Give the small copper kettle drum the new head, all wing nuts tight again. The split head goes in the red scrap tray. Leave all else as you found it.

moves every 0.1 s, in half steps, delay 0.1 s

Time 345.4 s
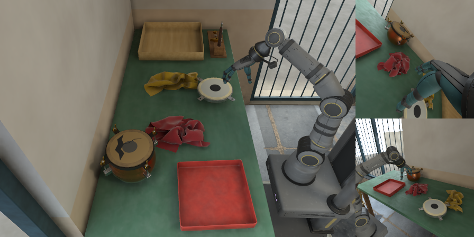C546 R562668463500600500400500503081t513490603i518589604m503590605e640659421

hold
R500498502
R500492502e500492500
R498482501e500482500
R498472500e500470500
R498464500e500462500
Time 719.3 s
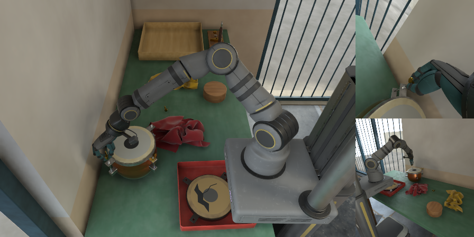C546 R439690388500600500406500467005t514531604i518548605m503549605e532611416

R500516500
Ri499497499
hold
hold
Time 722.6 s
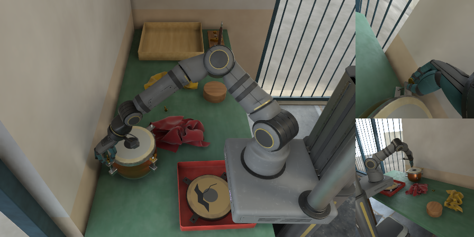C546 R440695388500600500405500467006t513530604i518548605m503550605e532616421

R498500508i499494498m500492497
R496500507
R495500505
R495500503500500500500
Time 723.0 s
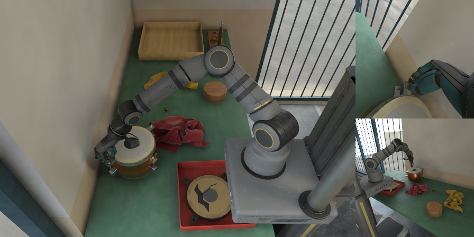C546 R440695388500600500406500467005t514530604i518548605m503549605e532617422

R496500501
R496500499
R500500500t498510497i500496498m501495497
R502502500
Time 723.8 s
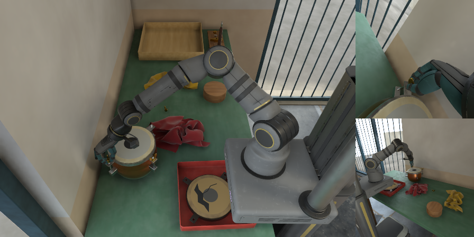C546 R440695388500600500406500467006t513530604i518547605m504549605e532616421

hold
R500502502
R500506502
R500508500
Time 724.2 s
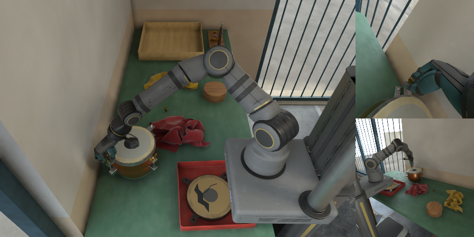C546 R440695388500600500406500467006t513530604i518547606m503549605e532617421

R500508500
R500506500
R500506502
hold
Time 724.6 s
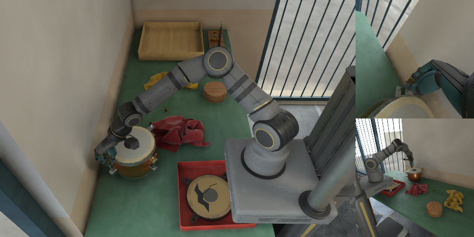C546 R440696388500600500406500467006t513530604i518548606m503549605e531617421

hold
Ri499497498m500495497
Rt500509497i499496498m500494497
Rt500510497i499495498
Rt500508498i500497499m501496498
Rt500502500i500499500m501499500
Rt500499500i500501500m500501500
Rt500498500i500502500m500501500
Rt500498500i500502500m500502500
Rt500497500i500502500m500503500
Rt500497500i500503500m500503500
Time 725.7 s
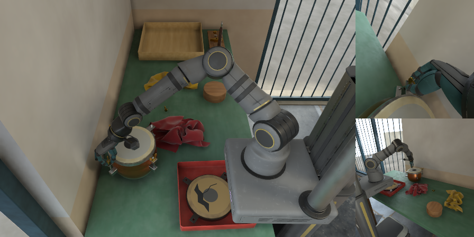C546 R440697388500600500406500467010t513528605i518550605m503551605e531617421

Rm500501500
hold
Ri500501500m500501500
R500498498500502500500m500501500
R499492496504518501500i500501500e497470470
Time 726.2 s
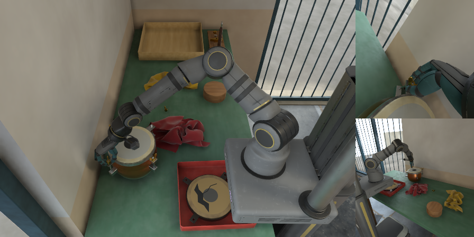C546 R440697388500600500406500467015t513525605i518553605m503553605e531617421

R499488494506540501500t499500500
R497488495500574500500
R496490499490600500500
R495490503483618502500e485456381
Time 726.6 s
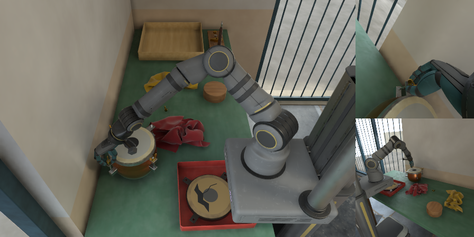C546 R440696387500600502401501488016t513525605i518553605m503553605e530609411

R494492507482626506500e483482406
R496496507485630511500e478502427
R499498506487630513500
R503498505490630516500
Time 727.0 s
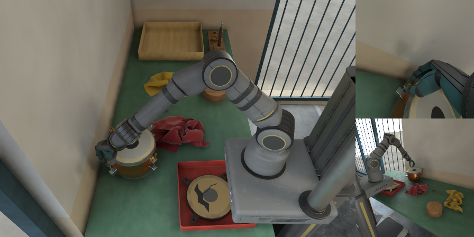C546 R439695388493599491424501565017t512524605i518554605m503554605e526605391

R503500505492630519500t501501499
R505500503495630519500
R506500501500624518500t502502499
R504492499501590513500m501499500
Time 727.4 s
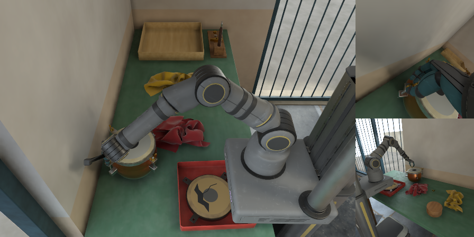C546 R438694389476597498493501600018t511523604i518554605m503554605e519613381

R504482499501542504500i500499500
R501476502499470494500t502511497i499493498m500496498e514474518
R500474502499412485500t503519494i499488496m500493497e542438541
R500482502503372480500t502520493i499488495m500493497e555426552
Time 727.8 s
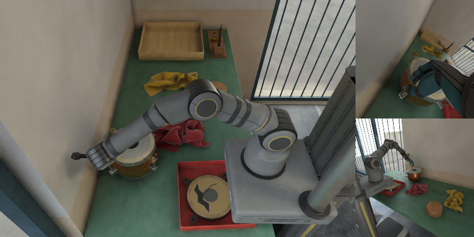C546 R439692389475597502510500600010t513529603i517550604m504553605e520611382

R504490499507358479500t499493503i500506502m500502502e559434553
R509498496511356480500t499488504m500505502e553450556
R510500494514356483500i501507502e545466560
R510500494517360488500e535482570
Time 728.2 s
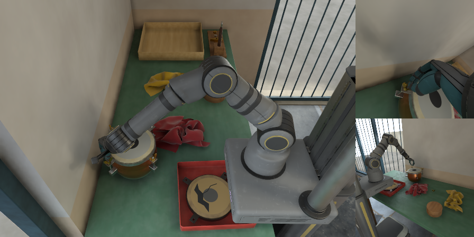C546 R439690388489599492440500580007t513531603i517551605m504551605e527603389

R507502496518364492500e526504588
R507502497519368496500
R506502499519368498500
R504498501518368504500
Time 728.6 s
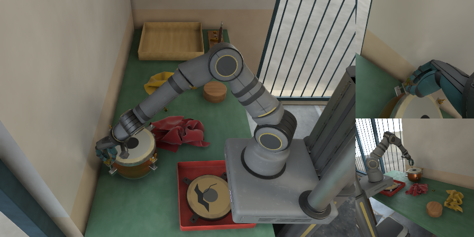C546 R442691387501600500400501509015t513526604i518553605m504554605e532602403

R501496502516366510500
R501494506513362515500
R498496508512360517500
R498500510509356521500
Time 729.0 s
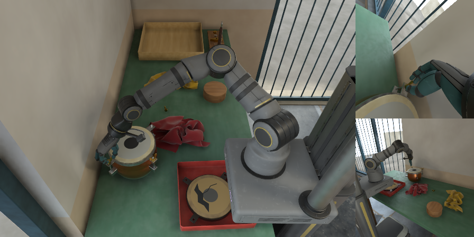C546 R442690387492599510425501433015t513526604i518553605m504554605e534622427

R498502510505356522500e443612480
R498512508500378518500e440582459
R499530504498424510500e457554463
R500536500498490500500e491524494
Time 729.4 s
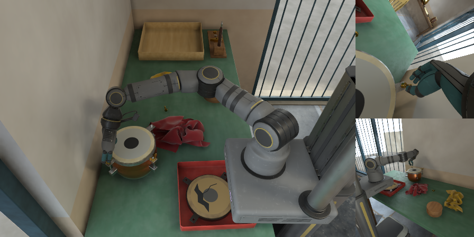C546 R441690389474597500501500400015t513526604i518553605m504554605e527643428

R499526496501560488500e528492527
R497508493498612481500e548448540
R496498491492636480500e543408525
R494498492488642481500e532382495
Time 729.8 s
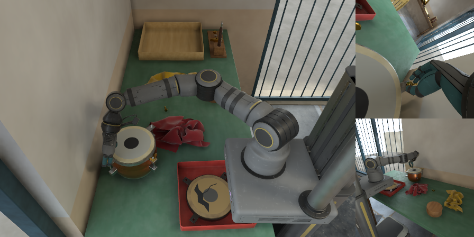C546 R440695388480598506472501404016t512525605i518553605m504554605e530638431

R493500494485638484500
R495502497482634488500m499499500
R494500499481630492500
R493496503479628495500t502501500
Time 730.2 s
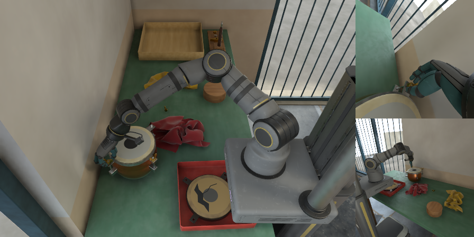C546 R440696387497600507410501456017t511524605i518553605m503554605e531614418

R493492504480630499500e484418350
R494490507480632506500
R494492509481636510500t502502500m500498500
R496492509483640512500
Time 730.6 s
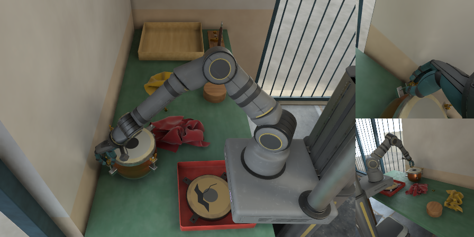C546 R439696387499600495405501533017t513524605i518553605m503555606e528603395

R498494508486644517500
R501496504490646518500m500498499e460538441
R503498503495646521500t501502499
R504498501499644522500
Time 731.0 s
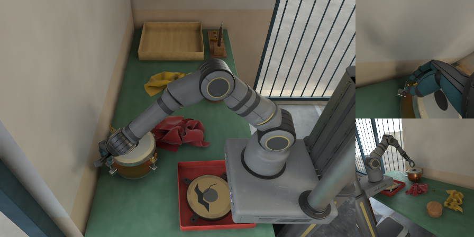C546 R439695388483598493464501593017t513524605i518553605m503554606e522609384

R504498499500610516500m501498499
R504498499502562509500t501503499
hold
hold
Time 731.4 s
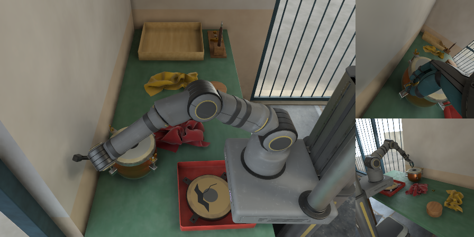C546 R439695389473596505521501598016t513525604i518553605m504553605e517616378

R500498500
Rt501503500
Rm499499500
hold
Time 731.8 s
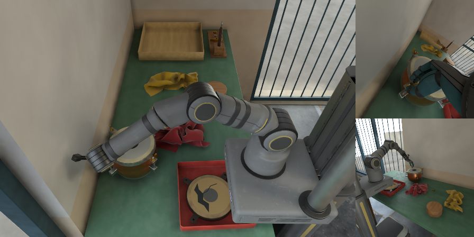C546 R439695389473596506523500597016t513525604i518553605m504553605e516617378

R500492500
R500482500m500498499
R498474501499468496500
R497472503499420487500t501501500e541438534
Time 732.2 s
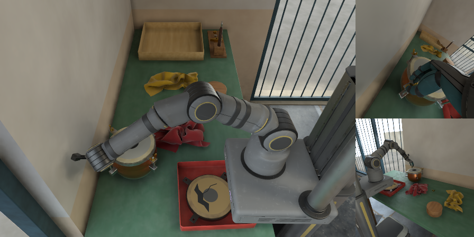C546 R439693388473596506522500597015t513526604i518553605m503554606e517616378

R500478502501378480500e556424550
R502488500505360479500t500499500m500501500e558432557
R503496497509356480500t499498500e552448558
R503500497514356483500
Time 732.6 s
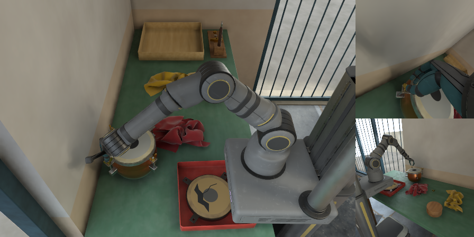C546 R439690388488599492444500583014t513526604i518553605m503553605e527603387

R505500497517358488500
R505500497519362490500
R507502497518366494500
R505502497519370498500e517558646
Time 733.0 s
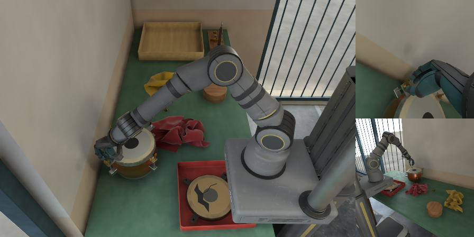C546 R441691387501600500401501512016t513525604i518553605m503553605e531602401

R504500499518370504500
R503496503516366510500
R503494507513364513500
R502496509512360517500
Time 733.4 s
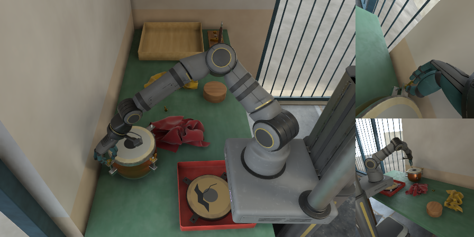C546 R441691387493599510423501437016t513525604i518553605m503553605e533621426

R502498511510358519500
R502502511506356520500
R502508509502370519500
R501526504499414512500
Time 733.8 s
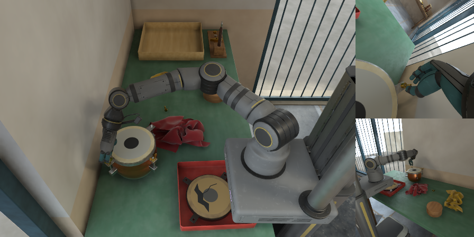C546 R441690388477597503487500401016t513525604i518553605m503553605e530638430

R502536500499474504500e482534488
R499530496500548492500e521504524
R497514493498604483500e544460539
R496498493493634478500e546416529
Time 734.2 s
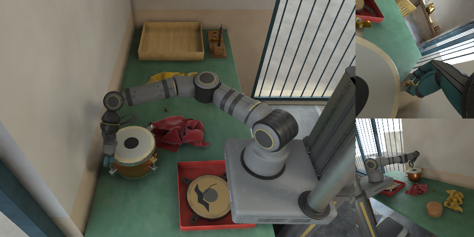C546 R440695388475597501496500400016t513525604i518553605m503553605e526645427

R496500493489642479500
R493500496486638482500
R493502496483634486500
R494500499481630492500m500499500e488360376
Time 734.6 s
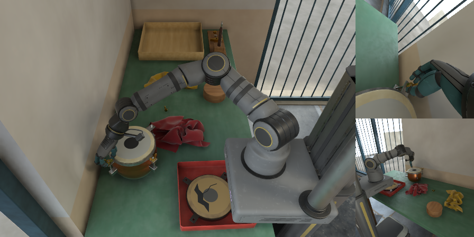C546 R440696387495600509417501444017t511524604i518553605m503554605e531621424

R496498501481630495500t502501500
R495494505480630499500t503502500
R492490506481632504500m500499500
R492490508482634508500e484476383
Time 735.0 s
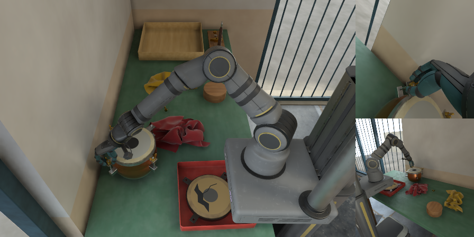C546 R440696387501600497402502519017t513524605i518553605m504555605e528604398

R494490509483640512500m500498500e480500411
R498492508486644517500t501502500e473518430
R501494506489646520500
R501496502493646521500
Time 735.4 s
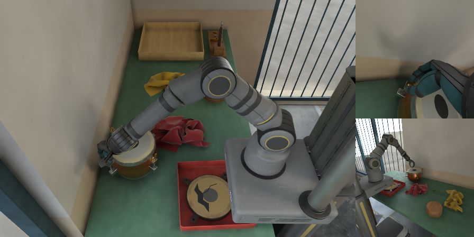C546 R439695388487599491450501587017t513524605i518553605m504554606e524606385

R503498503497646522500t501503499m500498499
R504492499500620518500
R504482499504572511500
R500474500502504500500t502503499
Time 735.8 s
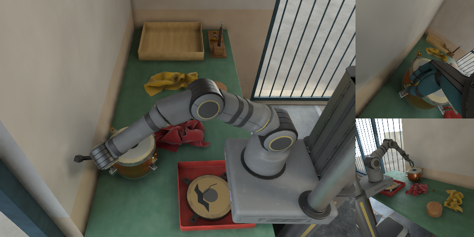C546 R439695389474596504517501599016t513525605i518553605m504554606e518614378

R498472501500434490500e533448526
R498478501502386482500e553426545
R504486499505362479500t499499500m500501500
R507494497509356480500
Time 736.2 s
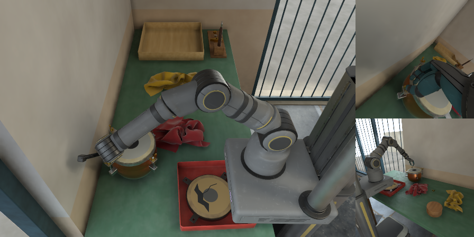C546 R439690388482598495468499595014t514527604i518553605m504552605e524606382

R509498496512356482500
R509500496516358485500
R509502496517362490500
R507502496518366492500e520518616
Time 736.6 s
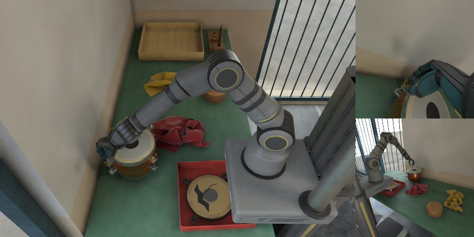C546 R441691387499600496407500537015t513526604i518553605m504554605e531600393

R505502497519368498500
R504500499518368502500
R502496500517364508500
R501492504515360514500
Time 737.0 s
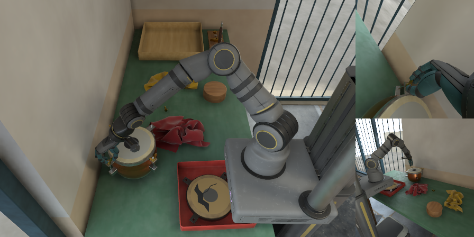C546 R442692386500600507406502467015t513526604i518553605m504554605e533606411

R498492508512356517500
R497496512509356521500
R497502512505356522500
R498508510501366521500e440596465
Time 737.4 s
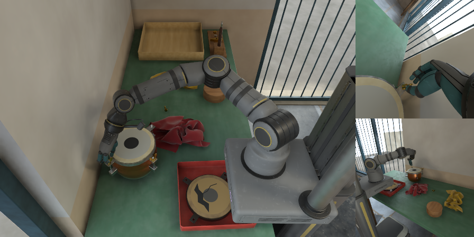C546 R441690388479598506474501403015t513526604i518553605m504554605e530637430

R499524506499408514500e453570464
R500536502
R502532500500488500500
hold
